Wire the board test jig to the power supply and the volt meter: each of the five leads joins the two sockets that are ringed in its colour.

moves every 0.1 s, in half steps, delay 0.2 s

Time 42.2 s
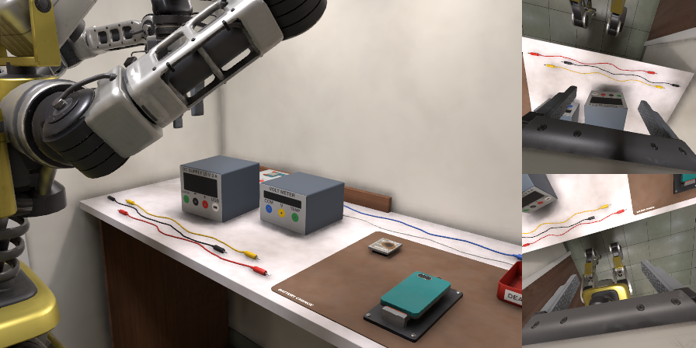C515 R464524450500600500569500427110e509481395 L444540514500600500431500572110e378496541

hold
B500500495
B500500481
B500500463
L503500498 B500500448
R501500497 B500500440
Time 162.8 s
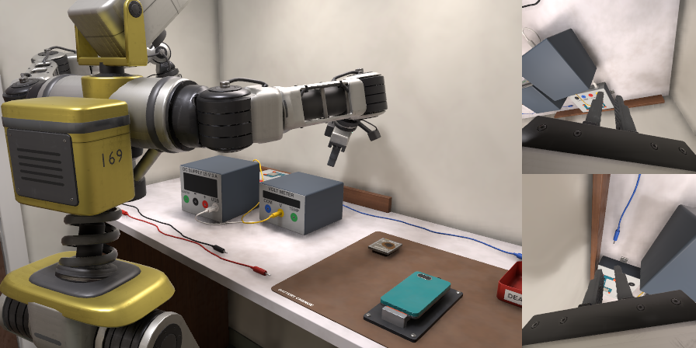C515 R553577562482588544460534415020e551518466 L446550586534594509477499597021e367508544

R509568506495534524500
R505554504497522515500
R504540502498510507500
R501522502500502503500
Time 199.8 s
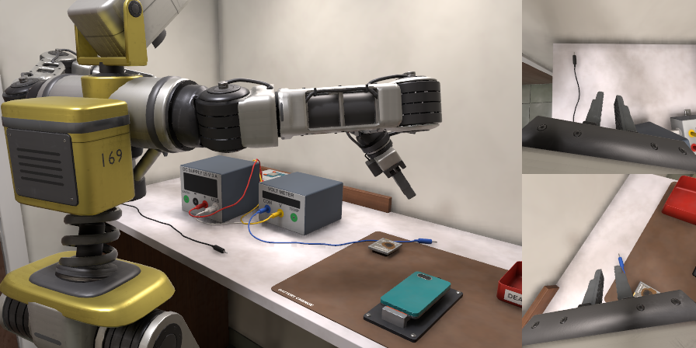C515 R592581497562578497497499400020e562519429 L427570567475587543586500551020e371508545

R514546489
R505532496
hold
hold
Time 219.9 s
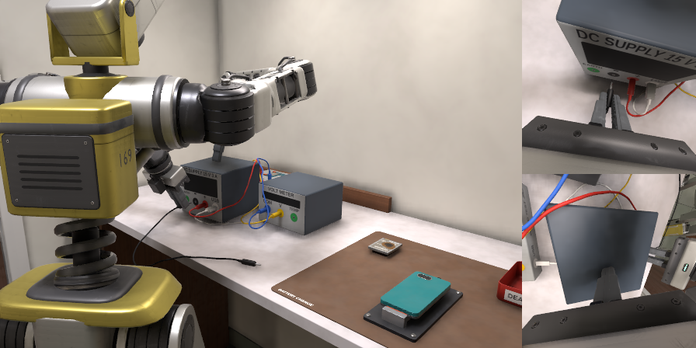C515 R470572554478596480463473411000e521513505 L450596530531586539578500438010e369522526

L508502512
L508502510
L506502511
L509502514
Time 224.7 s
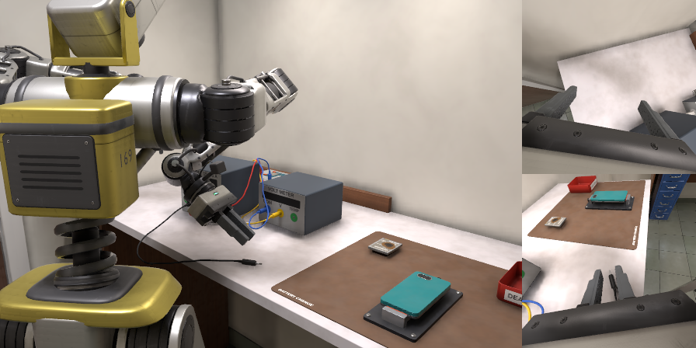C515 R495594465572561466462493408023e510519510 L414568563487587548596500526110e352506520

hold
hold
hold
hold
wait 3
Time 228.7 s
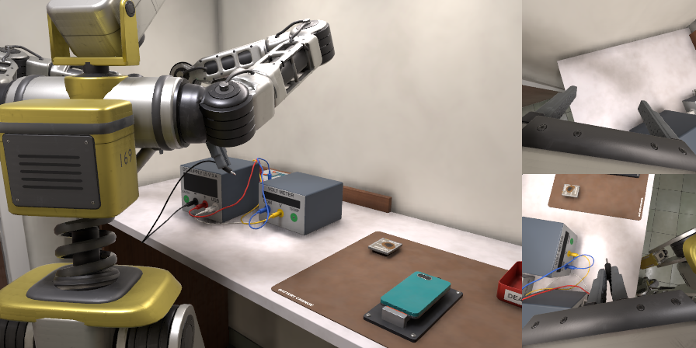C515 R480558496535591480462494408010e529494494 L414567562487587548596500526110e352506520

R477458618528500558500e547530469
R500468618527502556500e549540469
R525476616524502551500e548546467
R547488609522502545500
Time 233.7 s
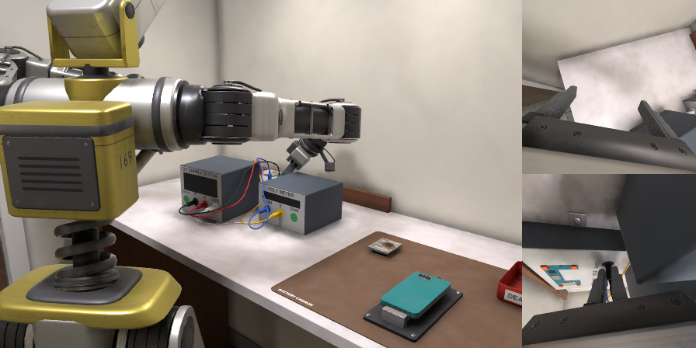C515 R516590570441577524463501407010e544535486 L414568562487587548596500526110e352507520

hold
R499504498499500498510
hold
hold
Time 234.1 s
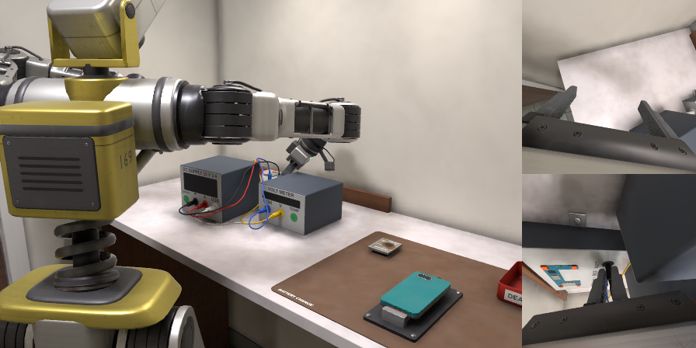C515 R516590570442578523463500407010e544534486 L414567562487587548596500526110e352507520

hold
R508496499
R523488492501500502500
R533472487
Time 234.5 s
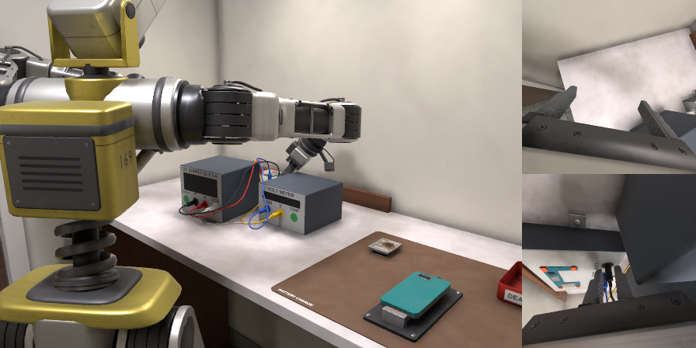C515 R516591570442578523463500407020e544534486 L414567562487587548596500526110e352507520

R535454484
R526432478
R523410467
R511396456499498498540e531450456
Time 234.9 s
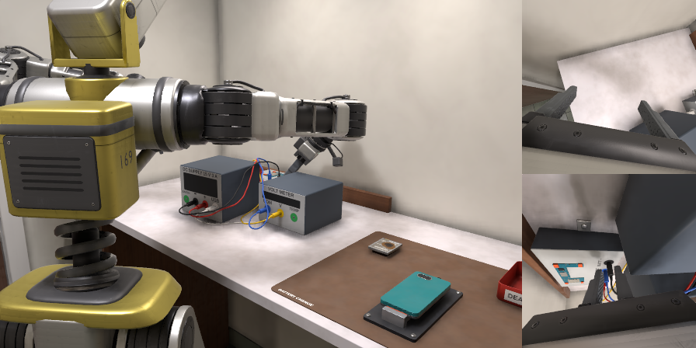C515 R522585567442578523463501407020e547532483 L414567562487587548596500526110e352507520

R496392451497498491540
R481398443493500485540
R471406434492500482540
R464416424491500480540
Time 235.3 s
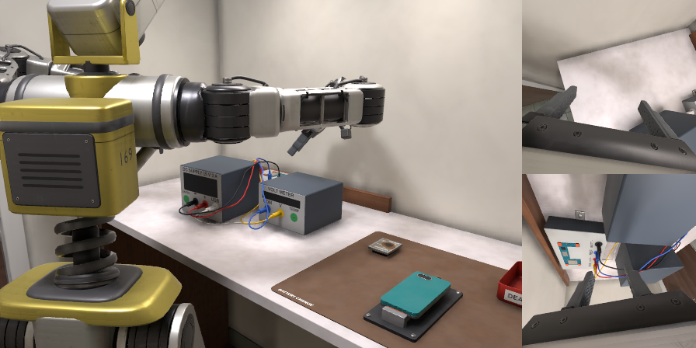C515 R524563558444580523464501407060e553522474 L414567562487587548596500526110e352506520

R458432413490500478511
R459456410490500478500
R464480417490500482500
R471494434492500488500
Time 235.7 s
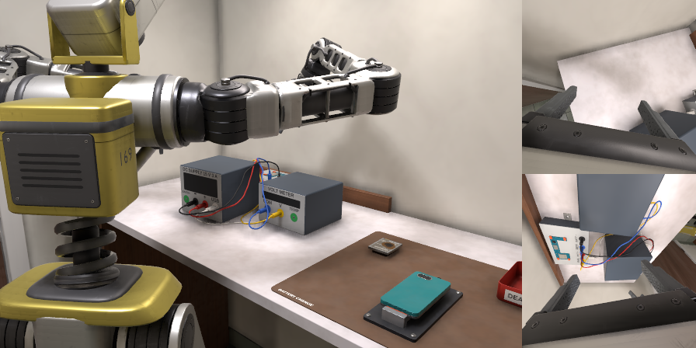C515 R517545542458589518463501407110e557515464 L414568562487587548596500526110e352506520

R477498451495500491500
R485500467496498495500
R493500485
hold
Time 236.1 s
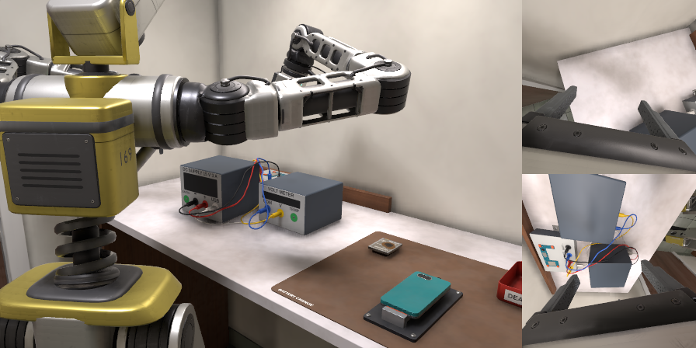C515 R510542527468594514463501407110e559514458 L414568562487587548596500526110e352506520

hold
R500500500500500500500
hold
hold
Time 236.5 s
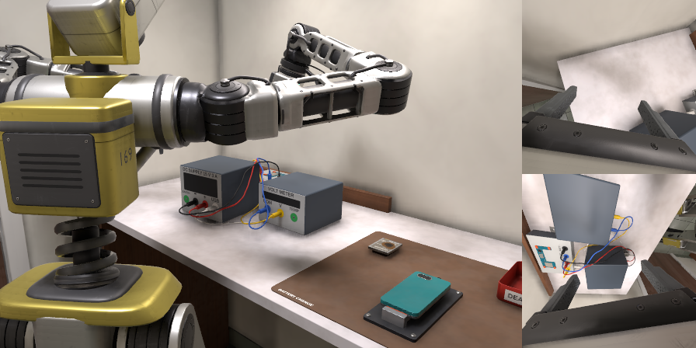C515 R509542525468594512464500407110e559514458 L414568562487587548596500526110e352506520

hold
hold
hold
hold
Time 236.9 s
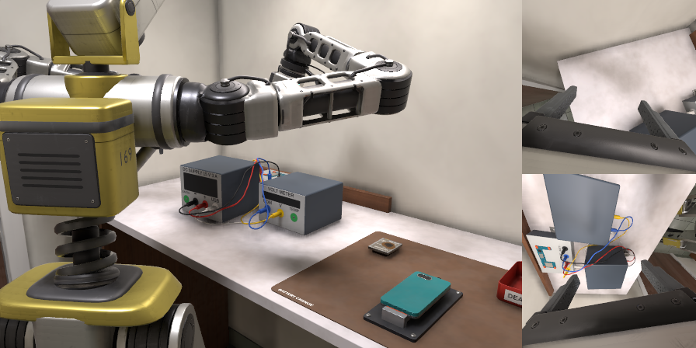C515 R510542525469594513464500407110e559514458 L414568562487587548596500526110e352506520

hold
hold
hold
hold
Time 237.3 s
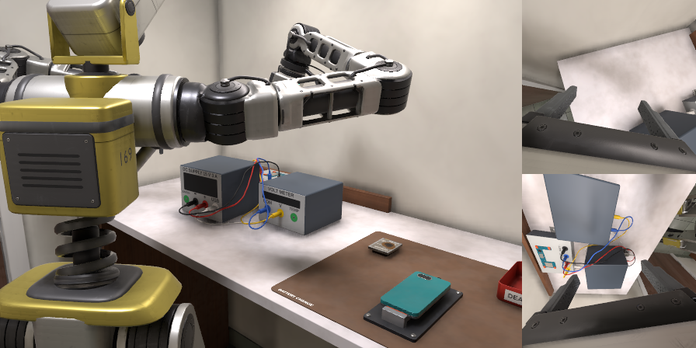C515 R510542525469594513464500407110e559514458 L414568562487587548596500526110e352506520

done
